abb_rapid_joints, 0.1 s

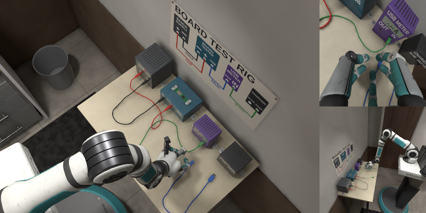R joints 9 59 115 -26 -33 112, 615 -35 67, 62 14 -77, -2 -98 -20, 37, tips 0 -26 147, 25 -8 147, 16 22 147, -15 21 147, -25 -8 147. Torso joints 842. Base. Camera 385 -274 1369, 20 33 -92, 85 -53 -1
MoveAbsJ [9.4,58.8,114.8,-25.6,-33.4,112.1], vmax, fine, tool0;
g_MoveTo 36.9;
Set_thumb [0.0,-26.5,146.9];
Set_index [25.1,-8.4,146.5];
Set_middle [15.7,21.6,147.0];
Set_ring [-15.5,21.1,146.7];
Set_little [-25.1,-8.1,146.7];
Set_torso [842.0];
Set_base [0.0,0.0,0.0];

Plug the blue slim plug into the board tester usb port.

MoveAbsJ [13.3,60.1,111.9,-32.3,-30.0,114.6], vmax, fine, tool0;
g_MoveTo 37.2;
Set_thumb [0.0,-26.1,146.9];
Set_index [25.1,-8.1,146.5];
Set_middle [15.7,21.2,146.9];
Set_ring [-15.3,21.4,146.7];
Set_little [-25.2,-8.1,146.6];
Set_base [0.1,-0.1,0.0];
